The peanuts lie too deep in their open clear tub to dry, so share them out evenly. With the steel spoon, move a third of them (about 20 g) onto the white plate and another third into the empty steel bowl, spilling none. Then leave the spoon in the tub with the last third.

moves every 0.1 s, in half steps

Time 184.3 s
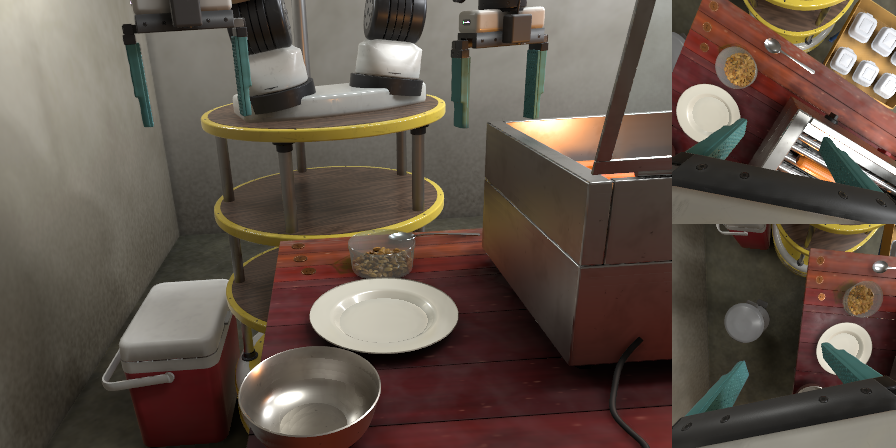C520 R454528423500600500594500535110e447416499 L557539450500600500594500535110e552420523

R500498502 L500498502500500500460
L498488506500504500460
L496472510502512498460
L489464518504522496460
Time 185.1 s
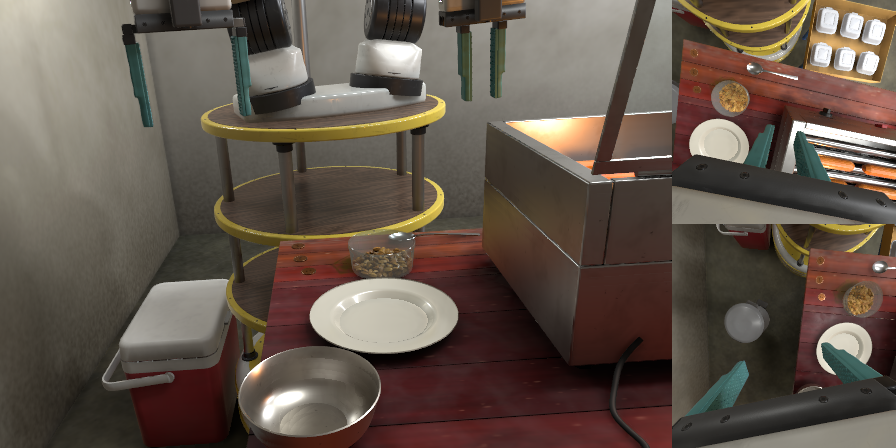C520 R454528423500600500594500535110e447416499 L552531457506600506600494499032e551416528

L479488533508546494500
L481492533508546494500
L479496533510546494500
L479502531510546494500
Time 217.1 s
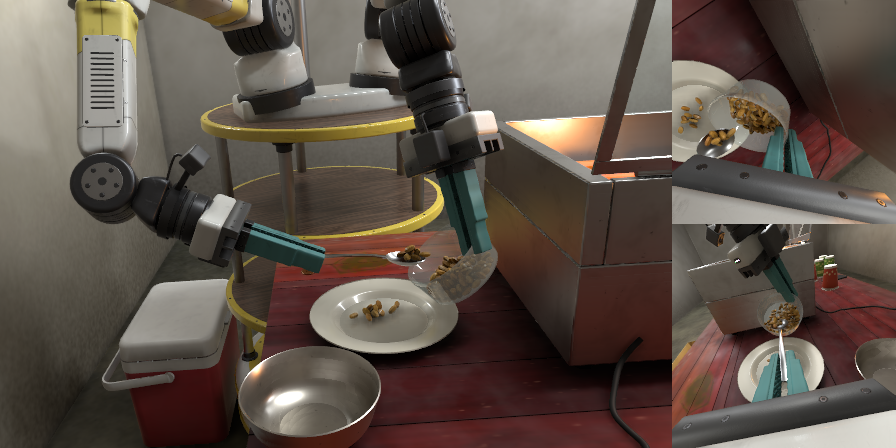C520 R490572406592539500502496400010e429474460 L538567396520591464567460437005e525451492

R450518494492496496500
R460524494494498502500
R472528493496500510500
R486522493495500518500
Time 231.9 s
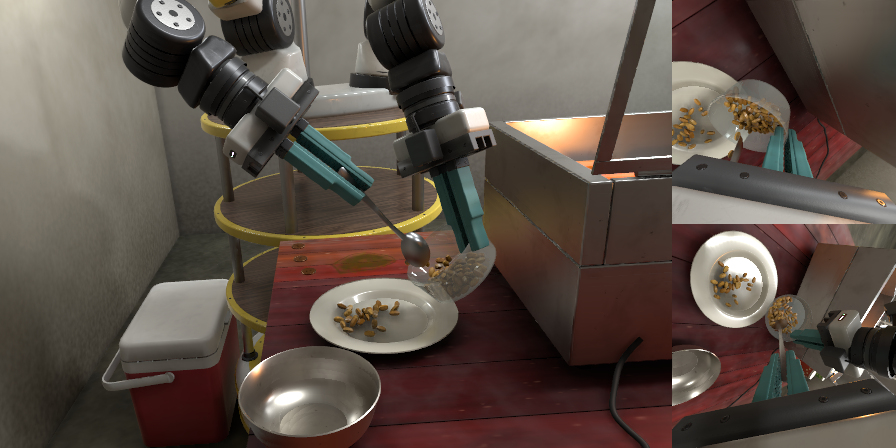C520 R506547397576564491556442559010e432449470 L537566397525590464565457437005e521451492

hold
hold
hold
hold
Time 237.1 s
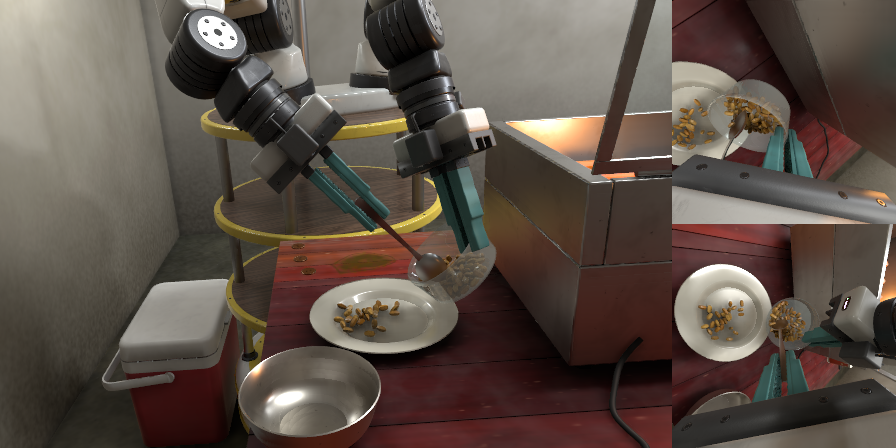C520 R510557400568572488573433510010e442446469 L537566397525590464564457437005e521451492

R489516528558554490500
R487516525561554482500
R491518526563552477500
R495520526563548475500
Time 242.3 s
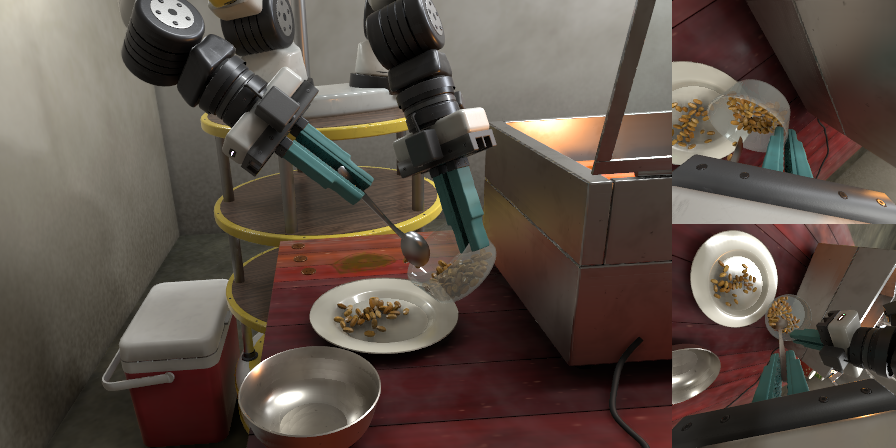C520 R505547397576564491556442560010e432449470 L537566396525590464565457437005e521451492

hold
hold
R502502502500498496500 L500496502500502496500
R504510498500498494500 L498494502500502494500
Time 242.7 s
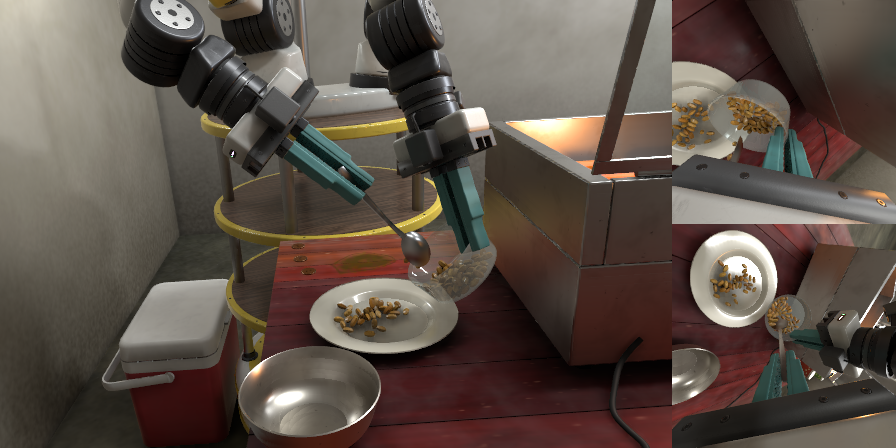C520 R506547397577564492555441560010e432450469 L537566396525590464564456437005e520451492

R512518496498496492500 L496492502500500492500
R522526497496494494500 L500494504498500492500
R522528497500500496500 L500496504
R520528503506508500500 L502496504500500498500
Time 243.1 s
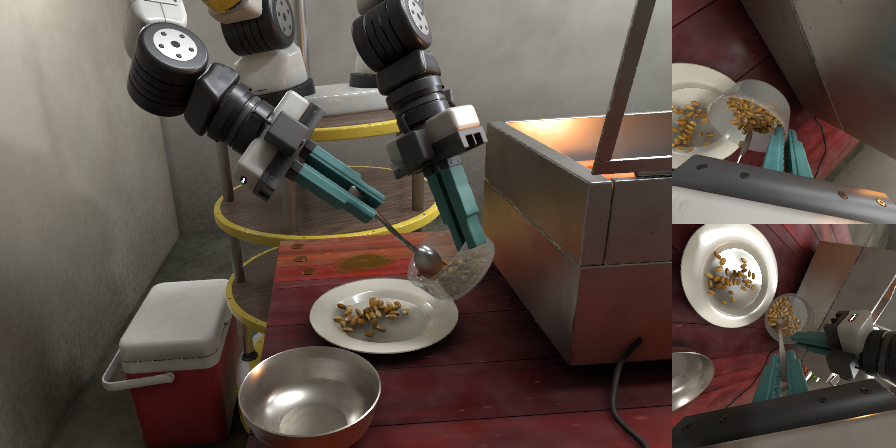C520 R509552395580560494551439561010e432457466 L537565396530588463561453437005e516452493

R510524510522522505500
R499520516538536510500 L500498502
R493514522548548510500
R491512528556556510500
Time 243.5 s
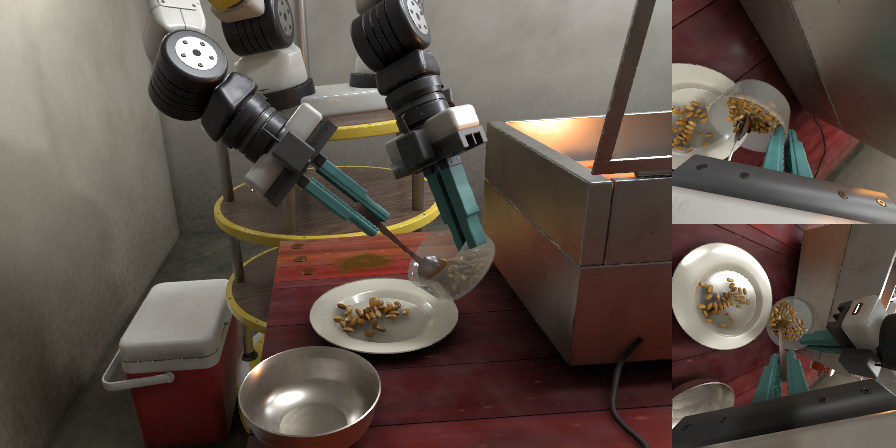C520 R509557398574566490566431530010e436452466 L537565396530588463561453436005e516452493

R489510530560556504500
R491510528562554495500
R489514528563552487500
R491516528565550481500
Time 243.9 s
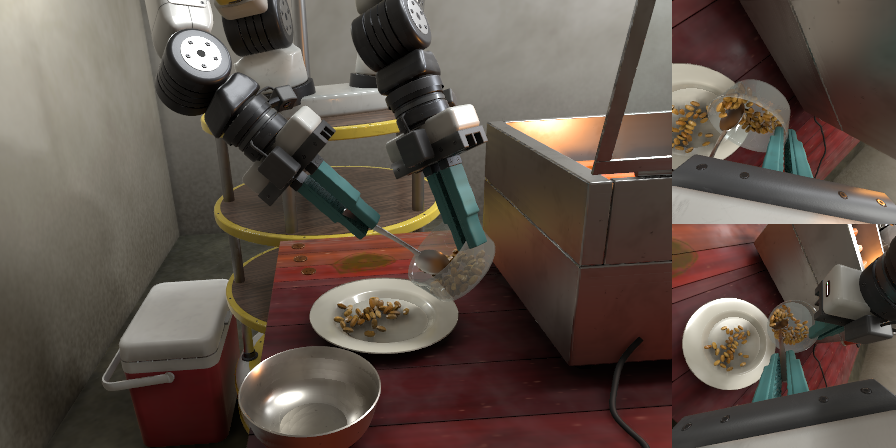C520 R507560403572569492564430468010e441449468 L537565396530588463561453436005e516452493

R495518526565548477500
R501518524567544475500
R505516522567540471500
R511514518567538469500
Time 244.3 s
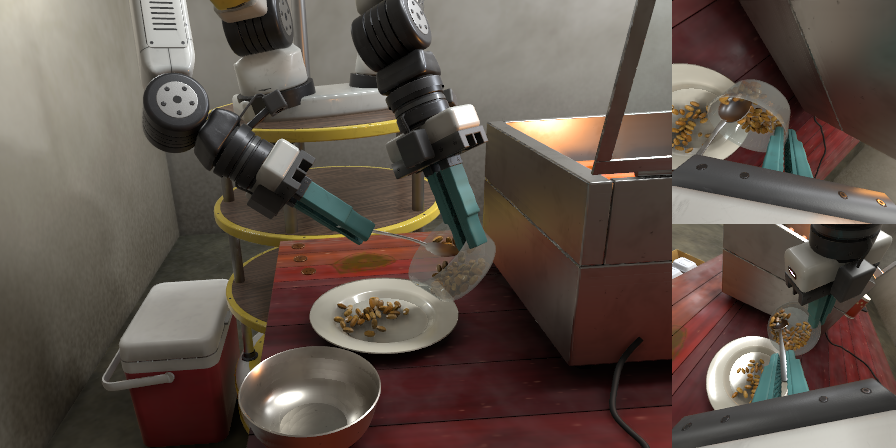C520 R507564408582557498532451419010e439456464 L537565396530588463561453436005e516452493

R516514511565534471500
R518514503563528471500
R510512498559524476500
R502506498553522482500
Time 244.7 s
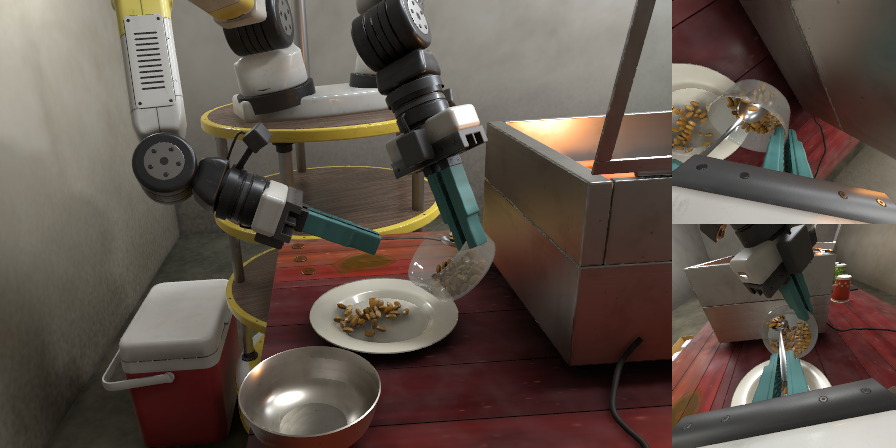C520 R509568409592539501505492400010e437469459 L537565396530588463561453436005e516452493

R494502500540516490500
R484500503528510497500
R472498501510504502500
R464500499494498508500
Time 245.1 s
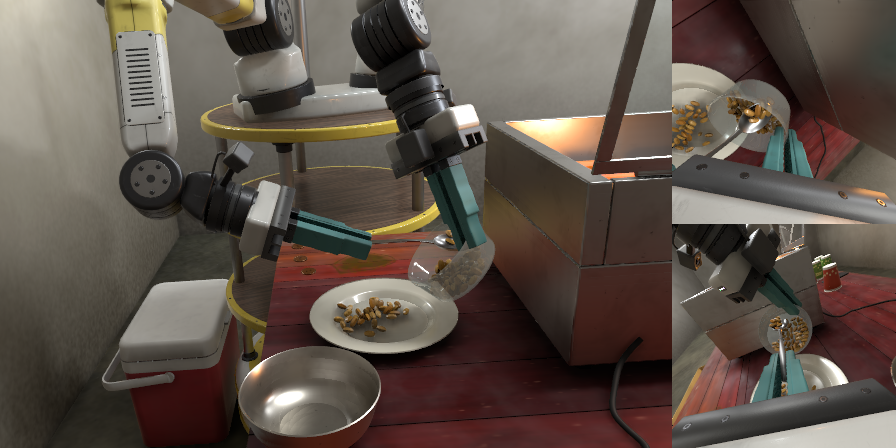C520 R507568409594535502496514401010e435472458 L537565396530588463561453437005e516452493

R462502494486494509500e500494502
R464502495482494509500e500496502
R474502497484494507500
R482500499490496504500
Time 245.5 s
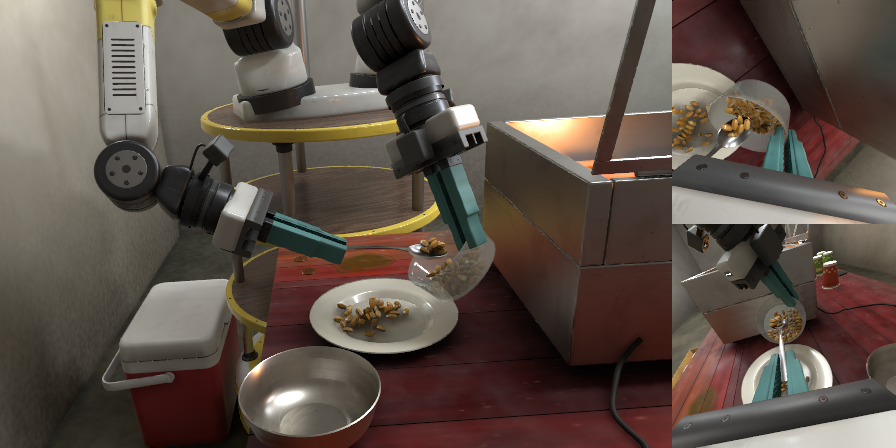C520 R498569407591542501500502400010e434470459 L537565396530588463561453437005e516452493

R492498500494498502500
hold
hold
hold
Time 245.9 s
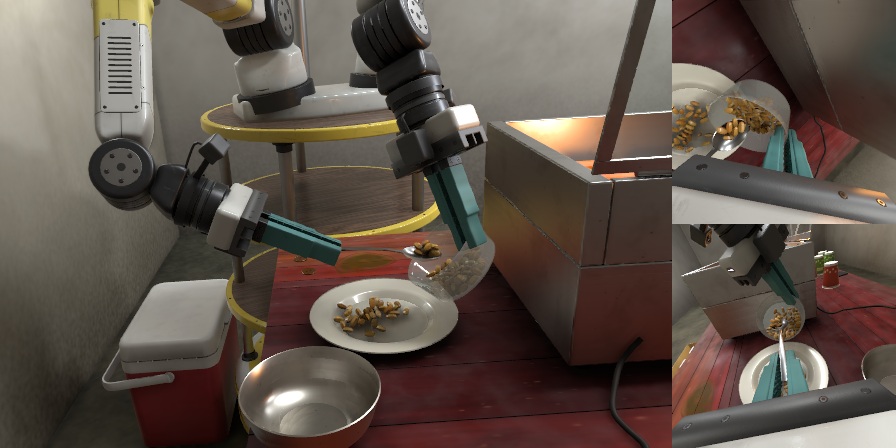C520 R497569407591542501501500400010e434470460 L537565396530588463561453437005e516452493

hold
hold
hold
hold
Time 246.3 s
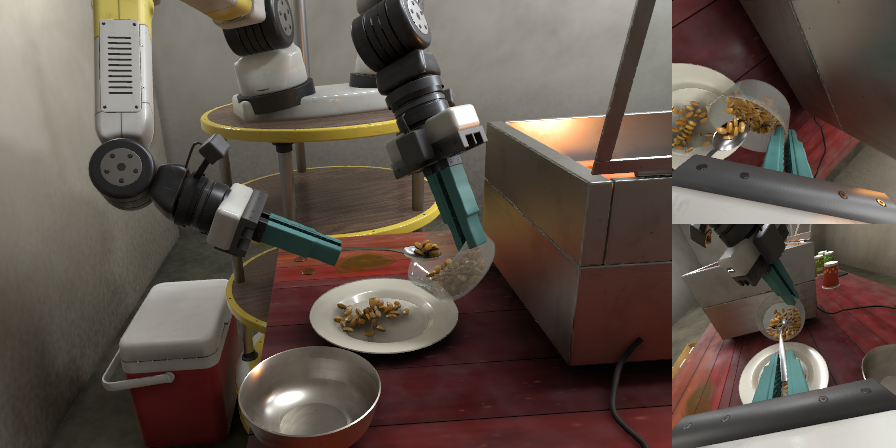C520 R497569407591542501501500400010e434470460 L537565396530588463561453437005e516452493

R492502500502500496500
R480508497506500492500
R466514493510500488500
R456516488513500486500
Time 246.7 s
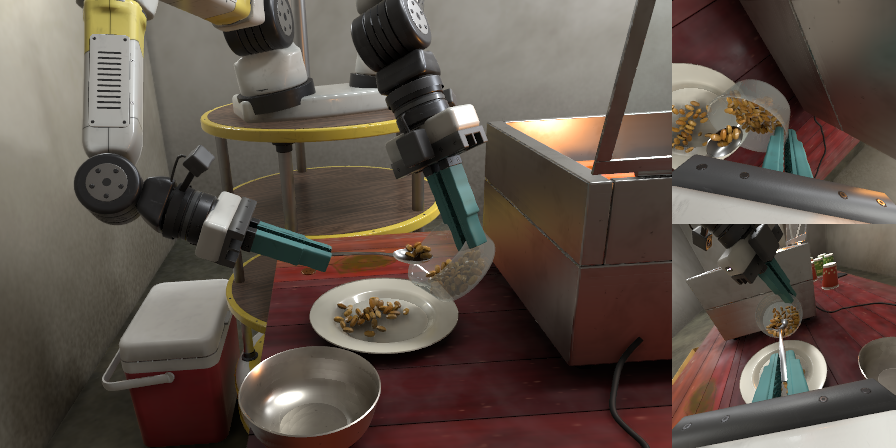C520 R493571405593538503501505400010e431476458 L537565396530588463561453437005e516452493

R455518480513504486500
R461514472510508488500
R471508463506512492500
R478504455504518496500
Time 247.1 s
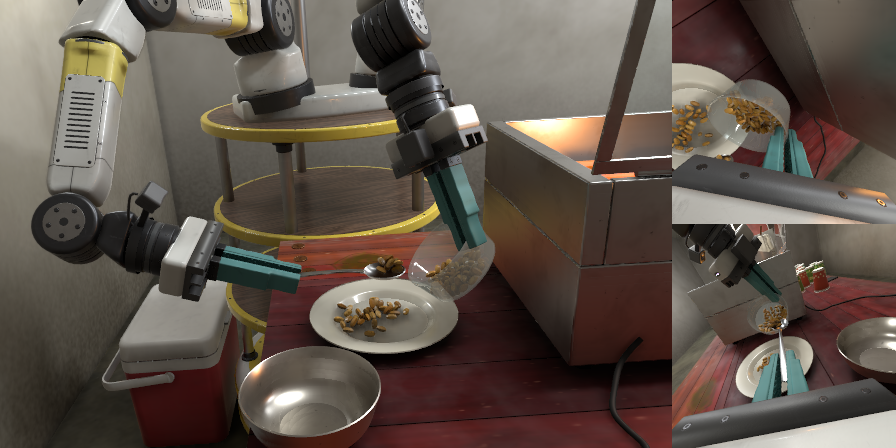C520 R484575399595530501497513401010e427489458 L537565396530588463561453437005e516452493

R472502453502524498500
R464502457500528500500
R458502460500530500500
R455502462500530500500
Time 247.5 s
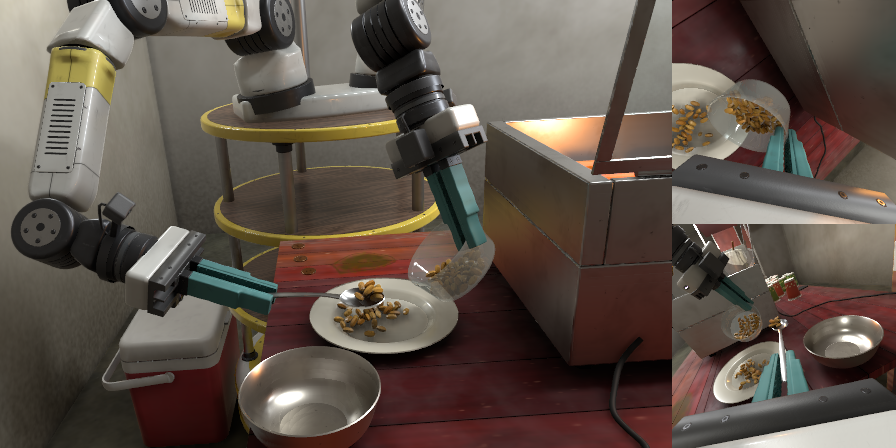C520 R476576389594529482478514404010e422490459 L537565396530588463561453437005e516452493

R457502462500528502500
R459504462498526506500
R463502462495522514500
R467502467493518522500
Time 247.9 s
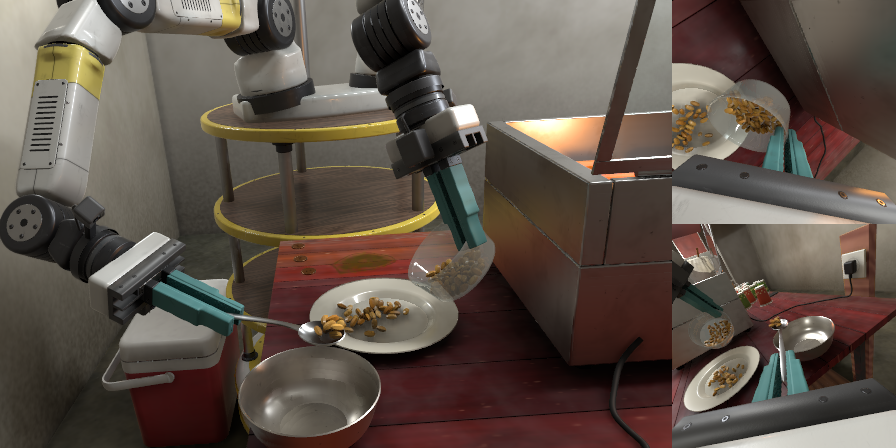C520 R468577381589532466461512409010e418487461 L537565396530588463561453437005e516452493

R475504473493512530500
R481506477493504534500
R487506479489496536500
R493506482483490535500
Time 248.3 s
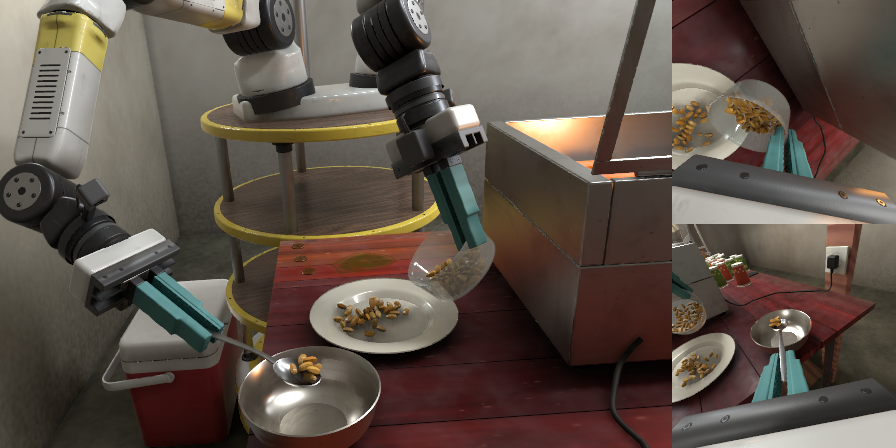C520 R462579374576550458455494411010e422479461 L537565396530588463561453437005e516452493

R495500484472480537500
R495496484462470539500
R497490482454464538500
R501486482450462538500
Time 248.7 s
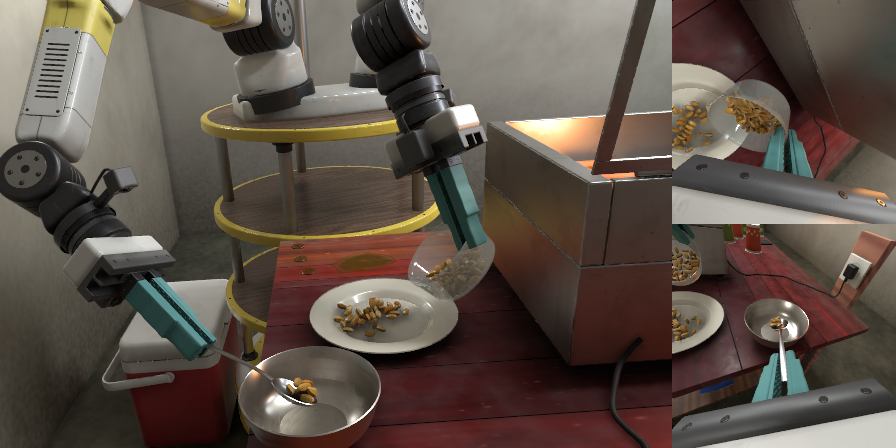C520 R461579370569559458480460411010e426476460 L537565396530588463561453437005e516452493

R501486484444462538500e506496500
R503486486441460536500e496500502
R503486486435456533500e478514505
R501484486431454533500e466526507
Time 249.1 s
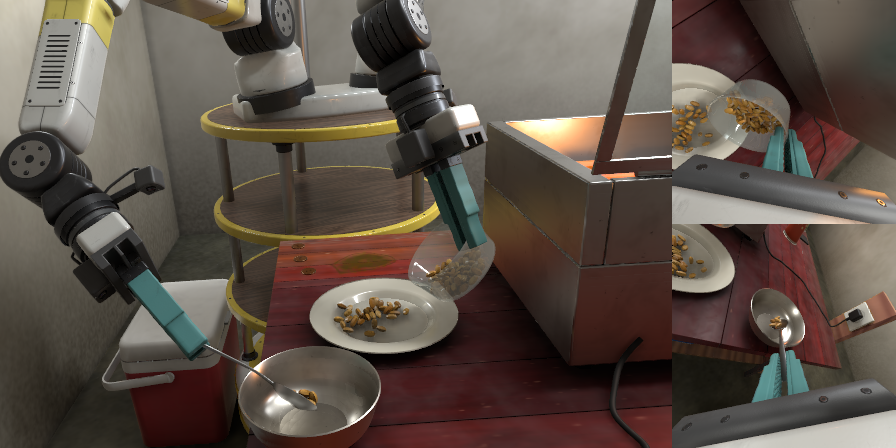C520 R461576366567558452521425437010e424475461 L537565396530588463561453437005e516452493

R502484490427452531500e464534509
R504484492425452529500
R506484494425452529500
R506482496429454529500
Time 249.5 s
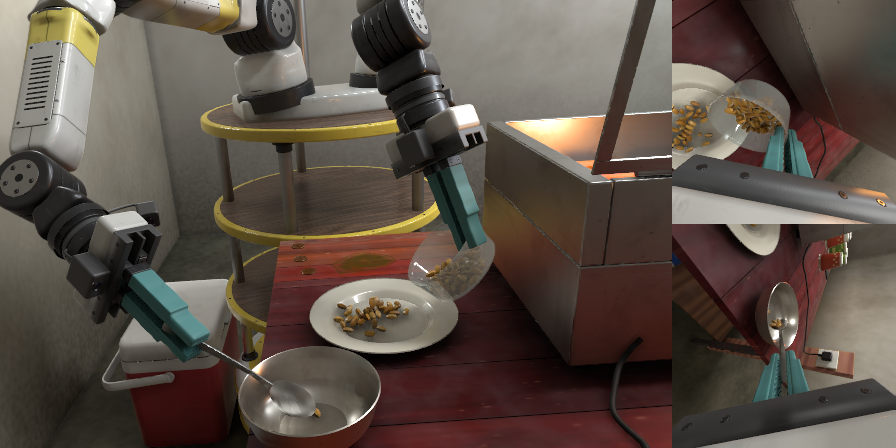C520 R462573363573545449552415498010e416482463 L537565396530588463561453437005e516452493

R506476500439462526500
R508468502451470522500
R510452502473480521500
R508438498495492518500
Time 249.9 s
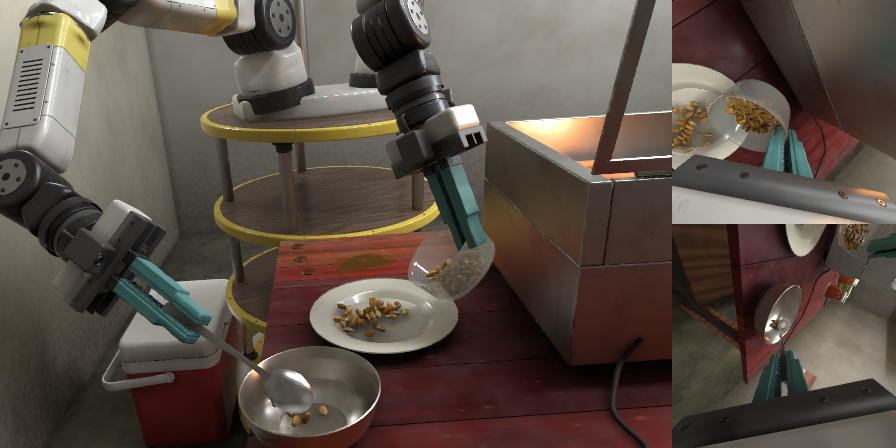C520 R463567363577541451561431539010e414482464 L537565396530588463561453437005e516452493

R510440498505500514500
R508452498510504510500
R504474498
R500490500
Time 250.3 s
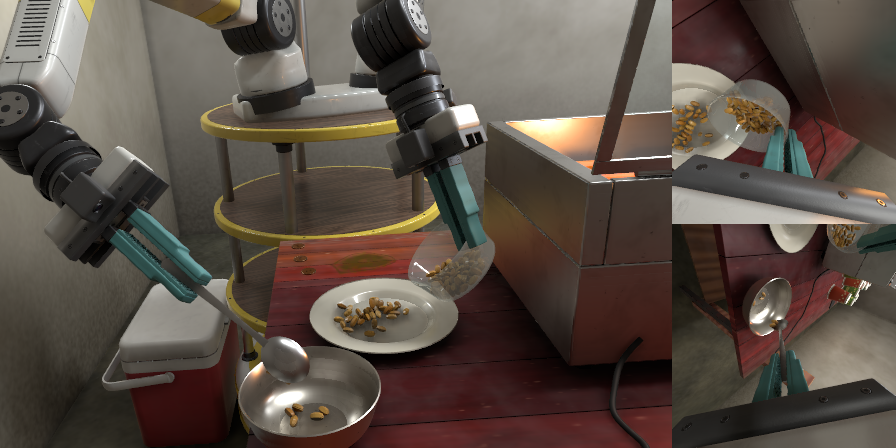C520 R465557362573549453567435535010e419470465 L537565396530588463561453437005e516452493

hold
hold
hold
hold
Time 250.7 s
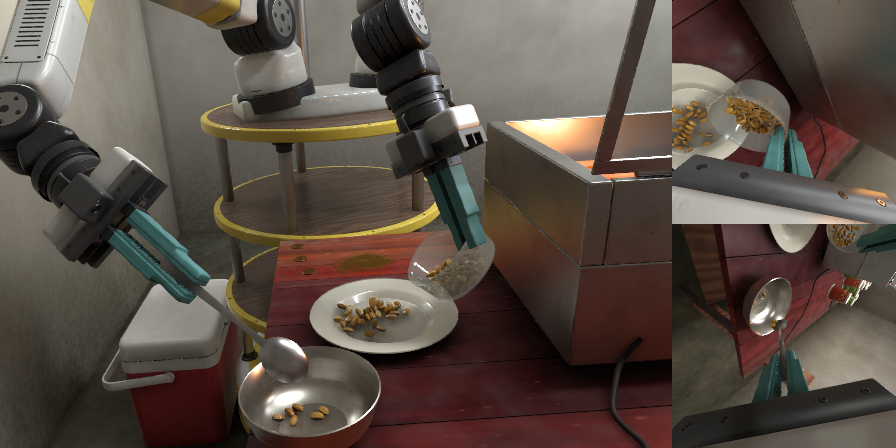C520 R465557362573549453567435535010e419470465 L537565396530588463561453437005e516452493

hold
hold
hold
hold
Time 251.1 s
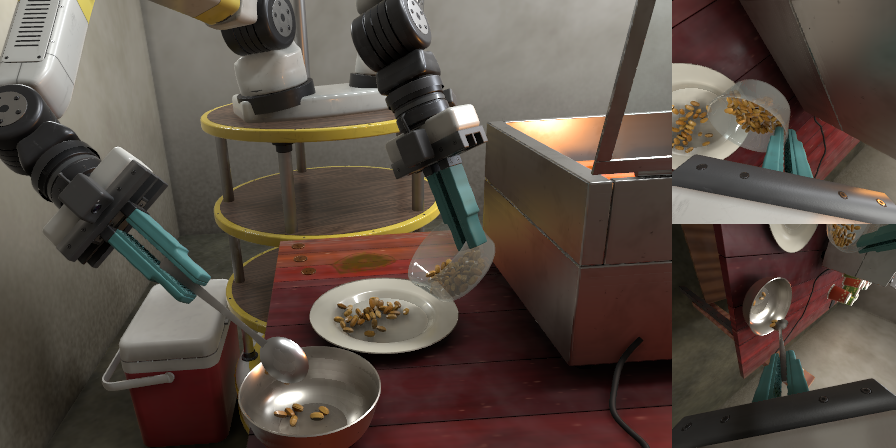C520 R465557362573549453567435535010e419470465 L537565396530588463561453437005e516452493

R514492511500496502500 L500496504500500498500
R527486521502492502500 L498496504500500496500
R547478534504486504500 L498496504500500496500
R562474545504480506500 L498496502500500496500
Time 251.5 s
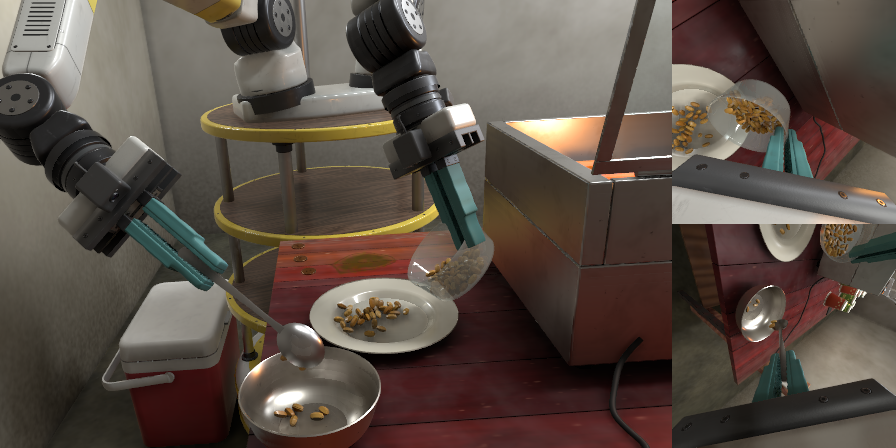C520 R470555365575551458566435538010e421467465 L536565397532587464560452436005e514452493

R574468549504476508500 L500496502
R578468551504474508500
R580468555504474508500
R578470555506474508500
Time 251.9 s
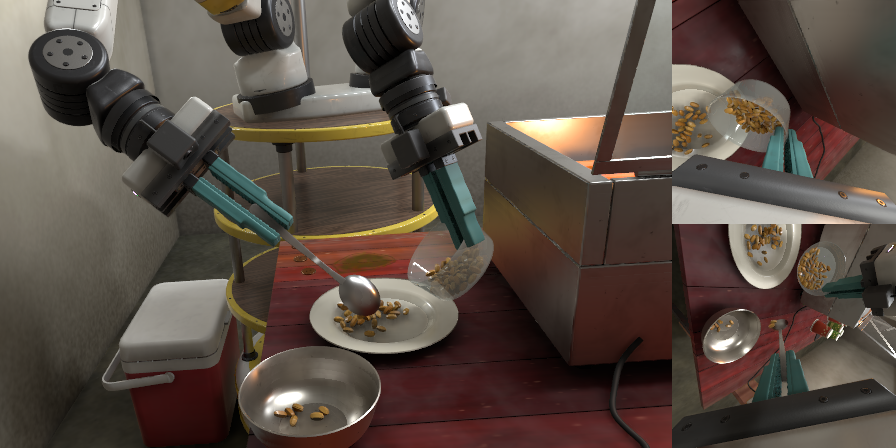C520 R485549375578556471562438547010e429457466 L536564396533587464560451436005e514452493

R570474557506476506500
R560482560504478506500
R544494562502480504500
R534506559502484500500e516492501
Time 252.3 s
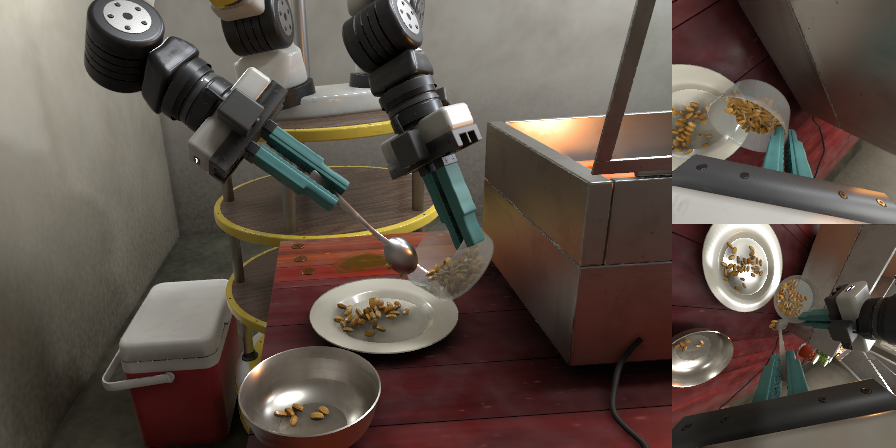C520 R500545389578561488556439557010e435451468 L536564396533587464560451436005e513452493

R528516545500488496500
R531524529498490494500
R534528511494490494500
R536526501492492496500
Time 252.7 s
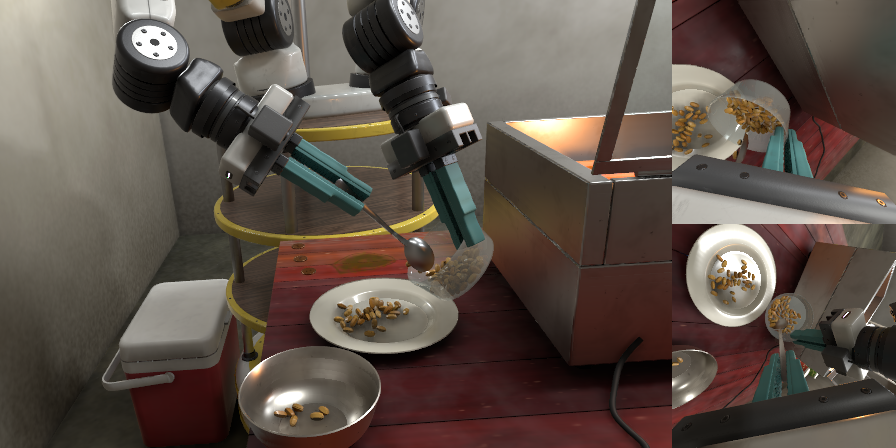C520 R506550395581558494548438562010e436454466 L536564396533587464560451436005e514452493

R528526501498498498500
R518526505508508502500
R506524510526524507500
R495518518542538510500
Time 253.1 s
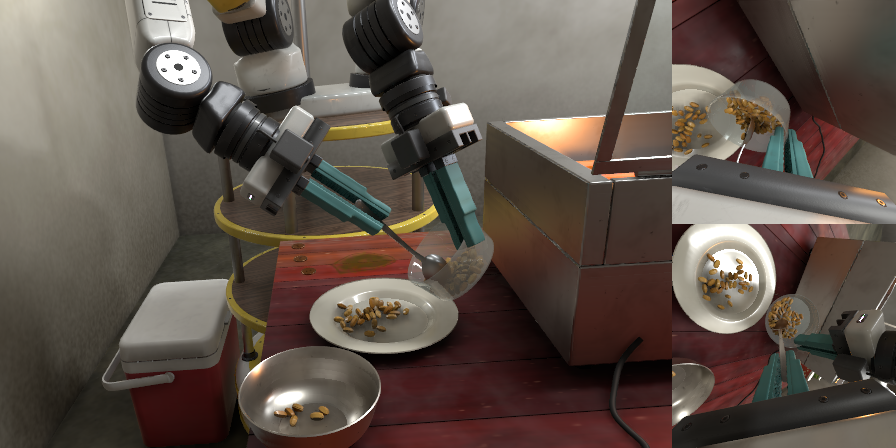C520 R510556396580559493553434554010e439456464 L536564396533587464560451436005e513452493

R489514524552548510500
R491512528558554510500
R491512530562554504500
R491510530564554497500
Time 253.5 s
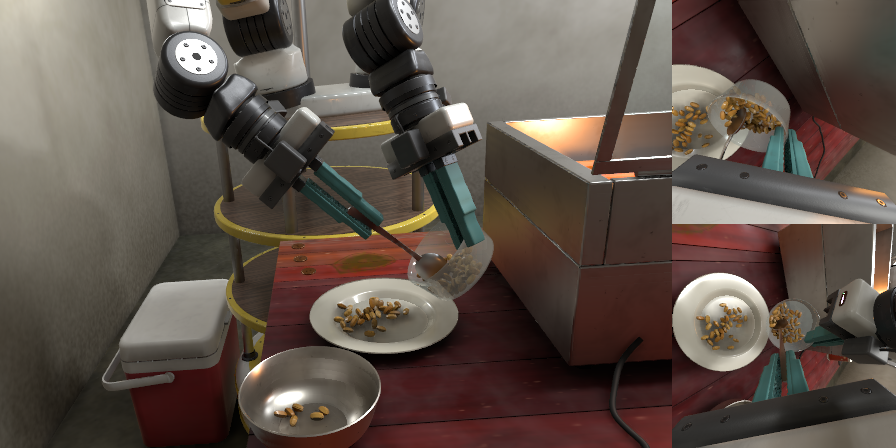C520 R508559401573568490568427499010e445449467 L536564397533587464560451436005e514452493

R489514528567552489500
R491514528567550483500
R495516526567546479500
R501516526567544475500
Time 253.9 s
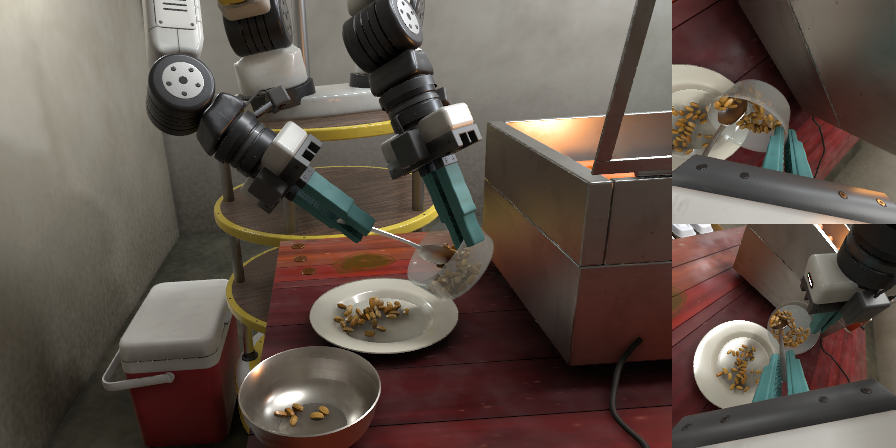C520 R506563406578563495548436440010e445451465 L536564396533587464560451436005e514452493

R507514522567540473500
R513510519567536471500
R516510511565532471500
R516510503563528473500
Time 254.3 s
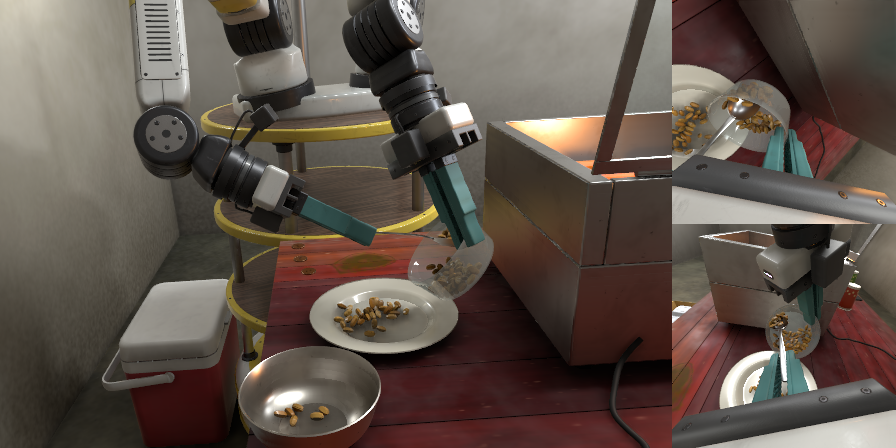C520 R507566409587549500519466408010e442462460 L536564396533587464560451436005e514452493

R512508498559524476500
R504506498553520484500
R492502500540516492500
R482500503528510497500
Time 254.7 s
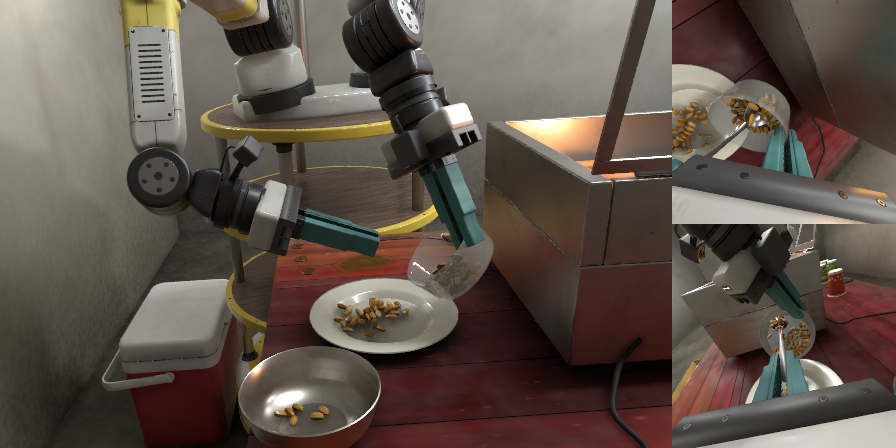C520 R509568409594535502498509400010e441471458 L536564396533587464560451436005e514452493

R472500501510504502500
R466502497494498508500
R462502494484494509500
R466502495482492509500
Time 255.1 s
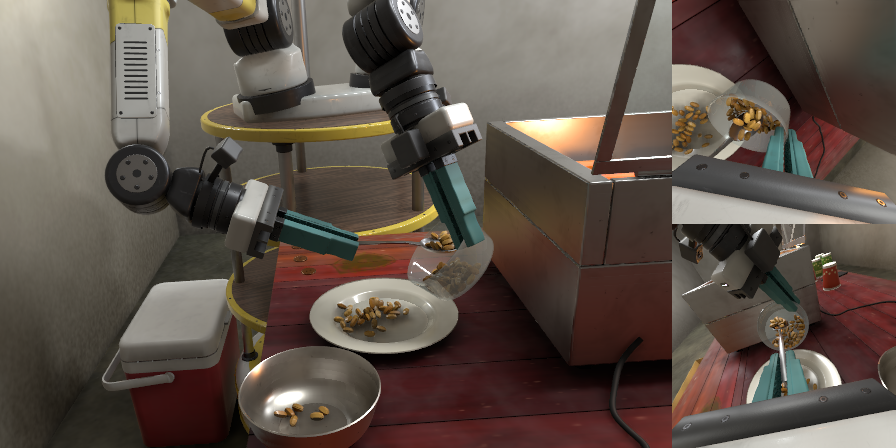C520 R501568408592539502498508400010e439470458 L536564396533587464560451436005e514452493

R474504497486494507500
R484502499490498504500
R492500502494498502500
hold
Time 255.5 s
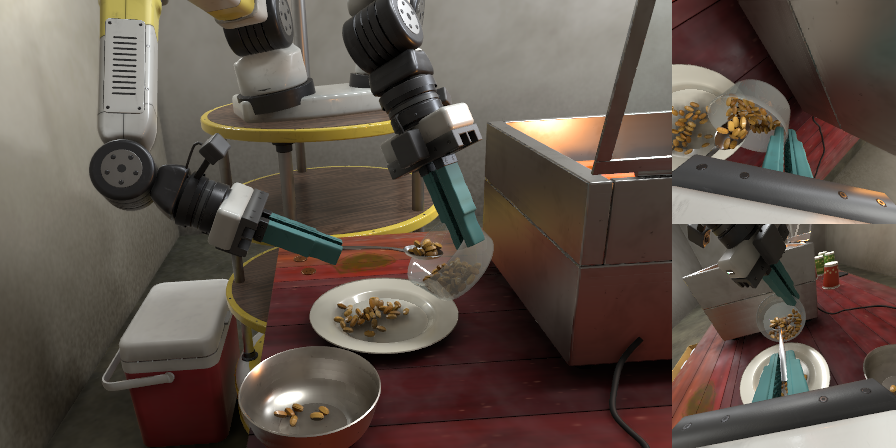C520 R497569407591542501501500400010e438469459 L536564396533587464560451436005e514452493

hold
hold
hold
hold
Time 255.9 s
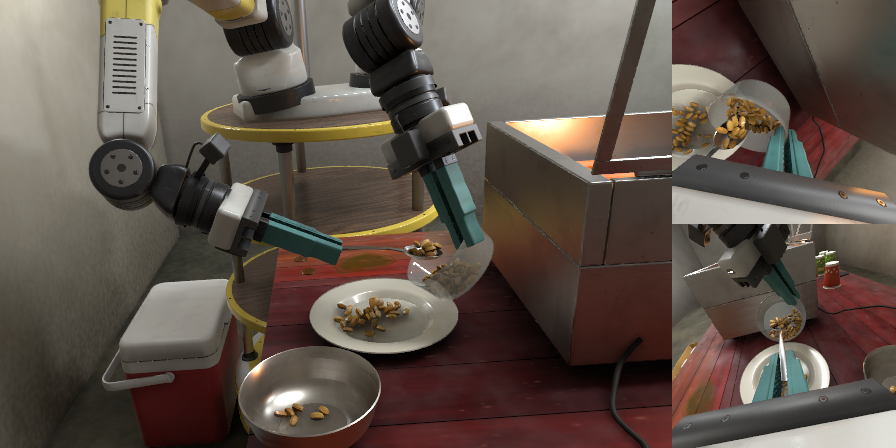C520 R497569407591542501501500400010e438469459 L536564396533587464560451436005e514452493

R492500500500500496500
R480506497500500494500
R464512493502500490500e484548491
R455516486503500486500
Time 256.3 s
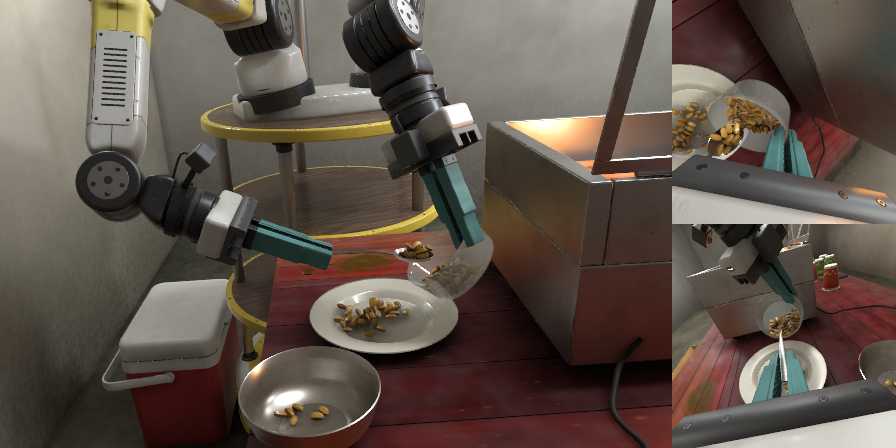C520 R493571406592538502502501400010e435474458 L536564396533587464560451436005e514452493

R455516478503504486500
R461514470502508490500
R472508461502512494500
R476502455502518496500
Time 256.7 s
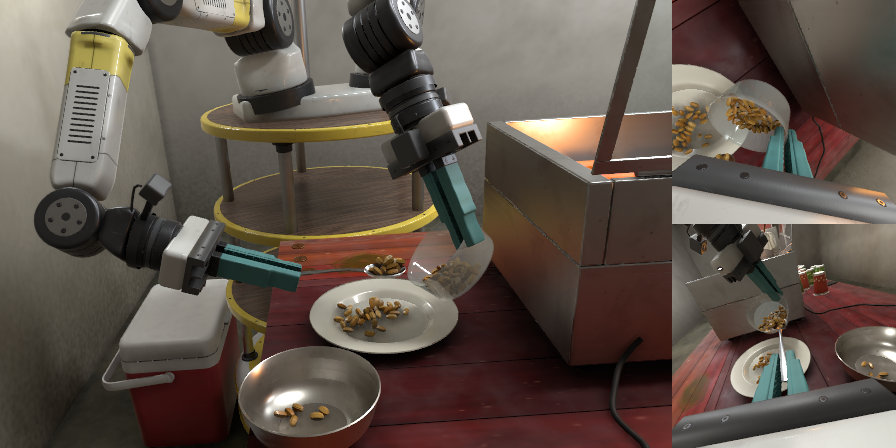C520 R484574399595531498497504400010e430486457 L536564396533587464560451436005e514452493

R472500453500522500500
R464502455500526500500
R456502456500528500500
R454502460498528500500
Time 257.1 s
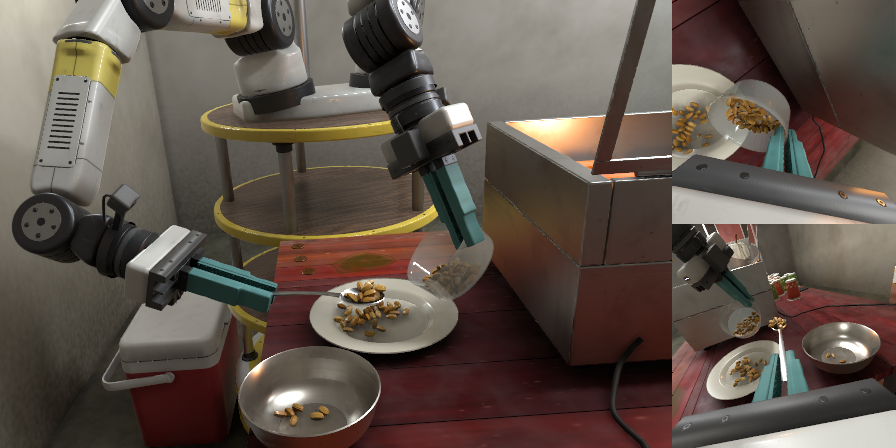C520 R477575389594530483481504402010e425488458 L536564396533587464560451436005e514452493

R454502460498528502500
R456502460500526504500
R459504462500524508500
R463504466499520514500
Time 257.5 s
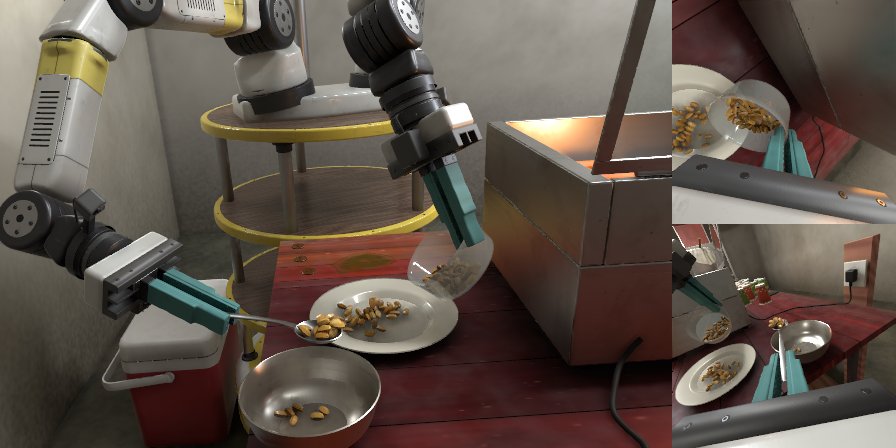C520 R466576379587533463460503408010e421486460 L536564396533587464560451436005e514452493

R471506471499514522500
R477506473499508528500
R485508477497500532500
R489506482491492536500
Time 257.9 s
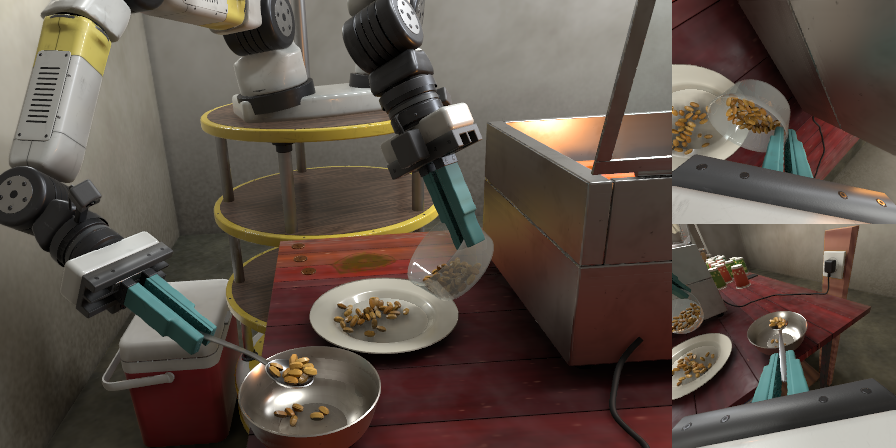C520 R461578373578546457454495411010e425480460 L536564396533587464560451436005e514452493

R495502484476480537500
R495496482464472539500
R497492480456466538500e520498495
R499488482450462538500e516498495
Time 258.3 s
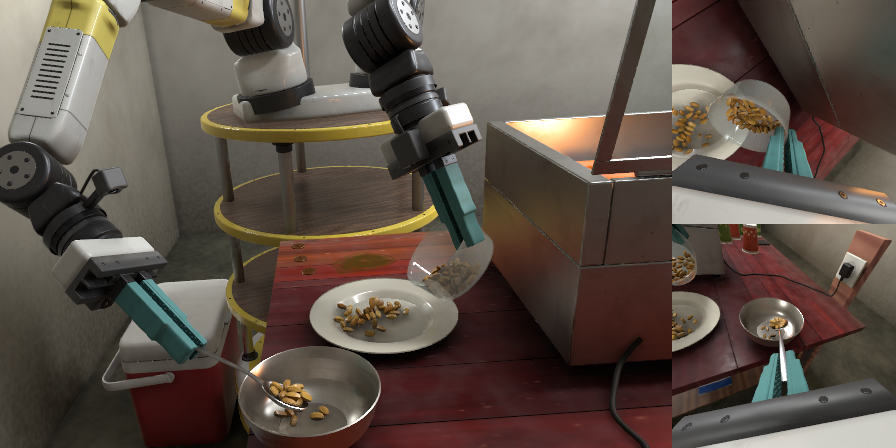C520 R459578368569559458479461410010e430477459 L536564396533587464560451436005e514452493

R503486484444460538500e504498500
R503486486441458536500
R500486488435456533500
R502484488429454531500
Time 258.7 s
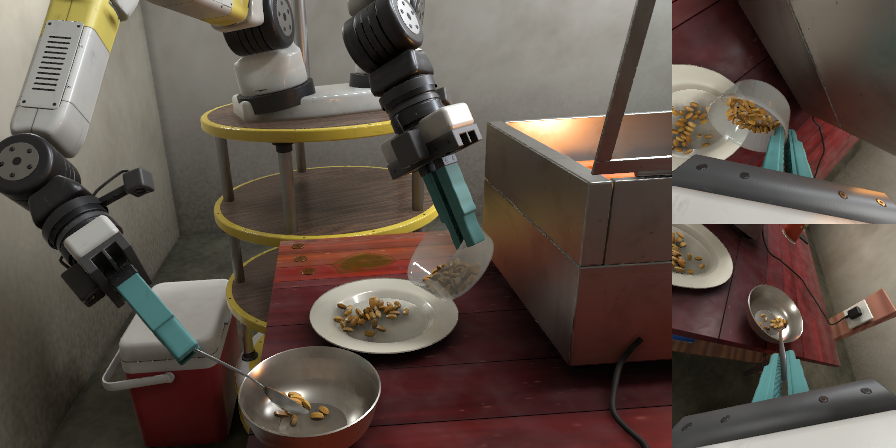C520 R459576364567558453520425437010e428476459 L536564396533587464560451436005e514452493

R502484488427454531500
R504484490427452531500
R506484494427452531500
R506482496427454529500
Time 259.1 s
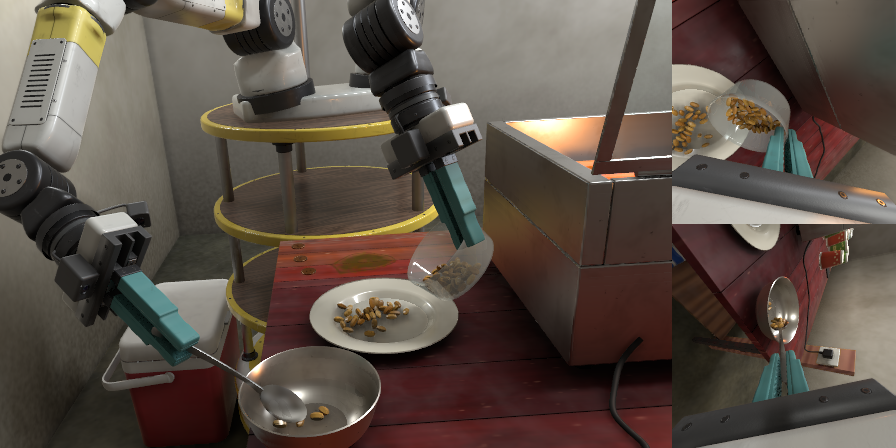C520 R460574361572548449549414489010e421482461 L536564396533587464560451436005e514452493

R506478500437460525500
R506468502451468522500
R508450502473482519500
R510438500493494518500
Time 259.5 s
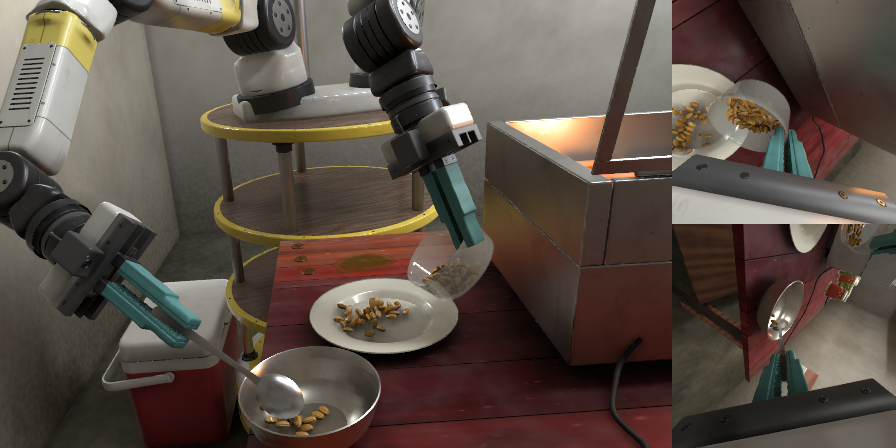C520 R461568361577540451560430538010e419482462 L536564396533587464560451436005e514452493

R510440498505500514500
R506452496510502510500
R504472498
hold
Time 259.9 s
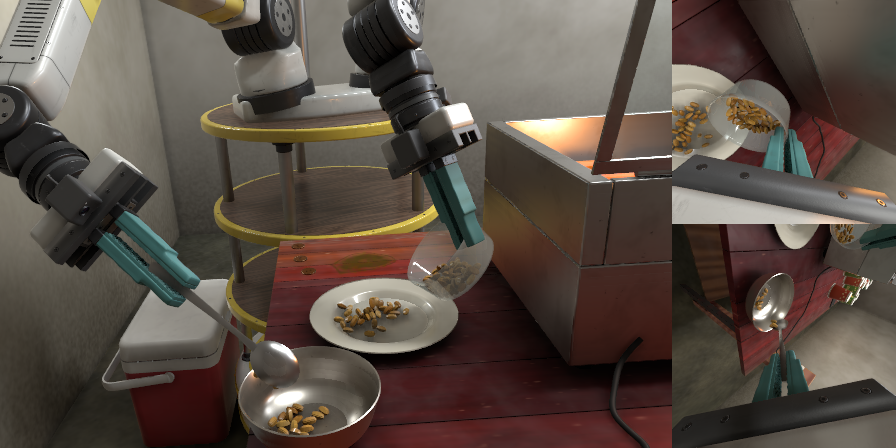C520 R463557360573549453567435536010e424470463 L536564396533587464560451436005e514452493

hold
hold
hold
hold
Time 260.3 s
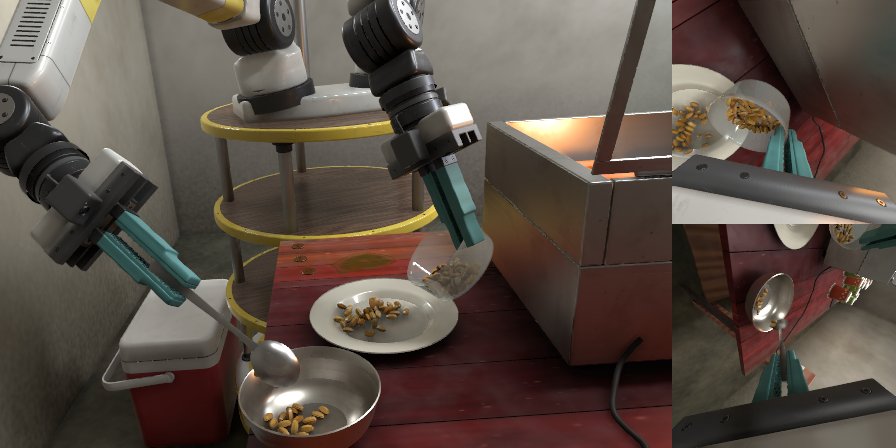C520 R463557360573549453567435536010e423471463 L536564396533587464560451436005e514452493

hold
hold
hold
hold
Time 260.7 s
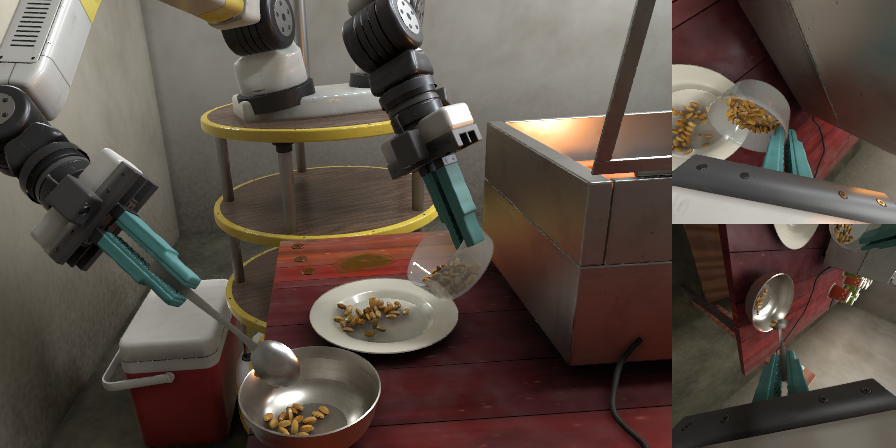C520 R463557360573549453567435536010e423471463 L536564396533587464560451436005e514452493

hold
hold
hold
hold
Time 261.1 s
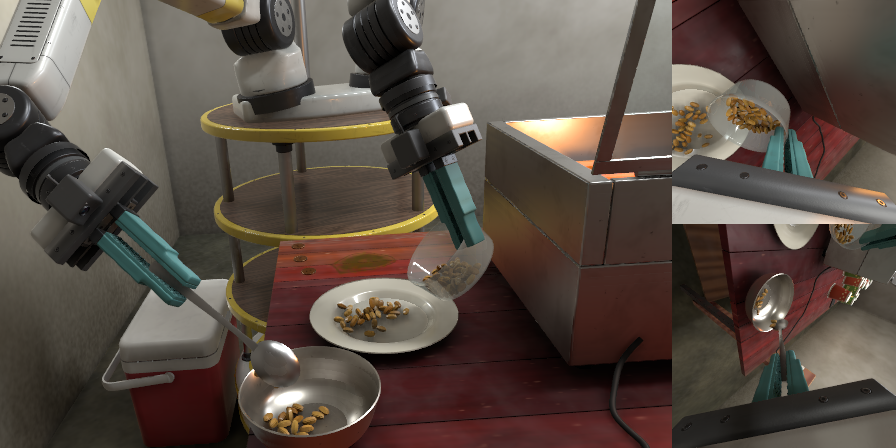C520 R463557360573549453567435536010e423471463 L536564396533587464560451436005e514452493

hold
hold
hold
hold
